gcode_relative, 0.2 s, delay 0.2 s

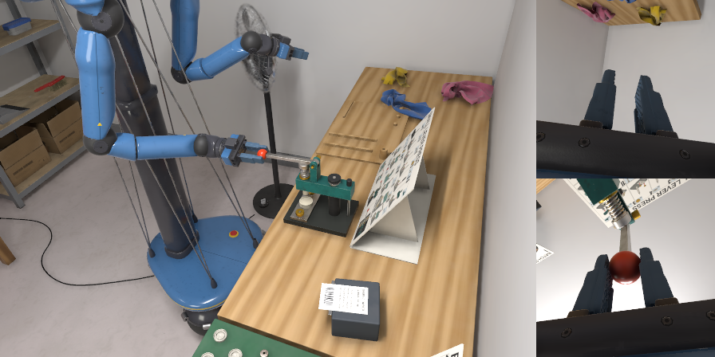R 431 -91 978, 100 0 3, -1 94 33, 32. L 392 393 1109, 58 69 -43, -77 64 0, 24. Base. Camera 956 -1031 1717, -38 69 -61, 91 41 -10

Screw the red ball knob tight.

T1 G91 G1 X-0.2 Y-0.2 Z0.4 A-0.9 B0.1 C0.0 S46.6
